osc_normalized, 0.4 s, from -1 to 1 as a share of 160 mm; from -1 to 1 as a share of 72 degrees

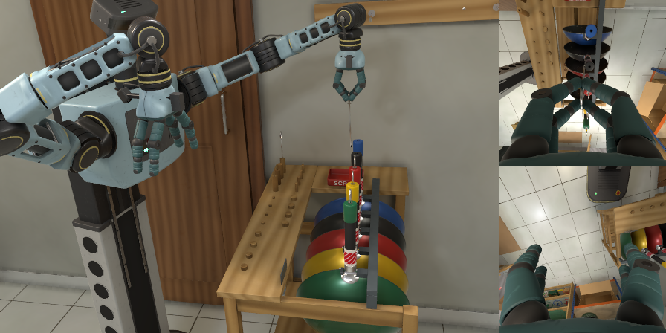R 369 -272 493, 0 0 -100, 0 100 0, 112, tips 19 -66 131, 19 66 131, -19 66 131, -19 -66 131. L 518 406 422, -1 -1 -100, 97 24 -1, 0, tips 19 5 129, 19 -8 130, -19 -8 130, -19 6 130. Base. Camera 947 -973 847, -45 80 -40, 88 46 -8

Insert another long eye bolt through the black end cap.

[-0.001, -0.001, 0.000, 0.000, 0.000, 0.000, -1.00, 0.000, 0.000, 0.000, 0.000, 0.000, 0.000, 0.000, 0.000, 0.000, 0.000, 0.000, 0.000, 0.027, 0.009, 0.000, 0.000, 0.000, 0.000, 0.99, 0.000, 0.000, 0.000, 0.000, 0.000, 0.000, 0.000, 0.000, 0.000, 0.000, 0.000, 0.000, 0.000, 0.000, 0.000]
